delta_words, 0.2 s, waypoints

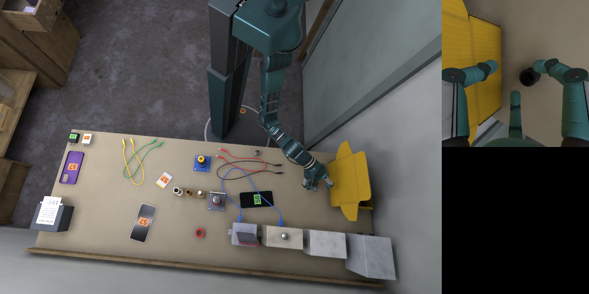R 463 1003 141, 46 81 -36, -64 58 50, 61, tips 0 -39 153, 34 20 152, -33 19 153. Base. Camera 1072, 1 95 30, 100 -1 0

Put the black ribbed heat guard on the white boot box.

R down 16 open 1t500500500i500500500m500500500 B500500500
